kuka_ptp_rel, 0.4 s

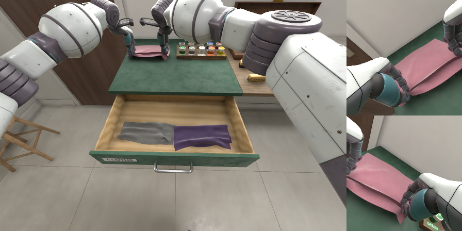R joints 126 7 -93 52 -116 63 -127, 1032 71 845, -2 0 -100, 100 -1 -2, 0, tips 23 65 149, 30 82 153, 5 77 153. L joints 114 34 -68 63 59 -66 28, 1029 270 843, -2 -1 -100, -100 1 2, 0, tips 24 -54 153, 31 -74 153, 4 -63 154. Torso joints 281. Base. Camera 256 2 1222, 61 1 -79, 2 -100 0

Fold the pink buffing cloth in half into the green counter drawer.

R: PTP_REL {A1 -0.22, A2 -0.33, A3 -0.03, A4 -0.76, A5 -0.02, A6 -0.34, A7 -0.34}
L: PTP_REL {A1 -0.04, A2 -0.39, A3 -0.03, A4 -0.85, A5 0.12, A6 0.22, A7 -0.42}
SET_base({forward -105.3, left -1.9, turn_left -0.12})
